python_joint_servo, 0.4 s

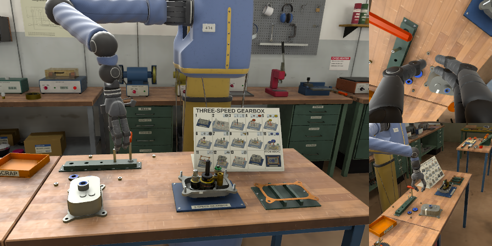R joints 87 65 -105 107 -68 -5 102, 679 -452 154, 6 8 -100, 88 47 9, 19, tips 0 -22 177, 15 20 178, -15 20 178. Torso joints 919. Base. Camera 1659 -272 552, -95 6 -31, 6 100 2
arm.servo_j([1.515, 1.141, -1.829, 1.869, -1.185, -0.095, 1.778])
arm.gripper.move(0.019)
arm.move_thumb(0.000, -0.022, 0.177)
arm.move_index(0.015, 0.020, 0.178)
arm.move_middle(-0.015, 0.020, 0.178)
torso.move(0.919)
base.move(0.000, 0.000, 0.000)

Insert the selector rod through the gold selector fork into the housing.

arm.servo_j([1.487, 1.301, -1.884, 1.989, -1.127, -0.151, 1.717])
arm.move_thumb(0.000, -0.021, 0.177)
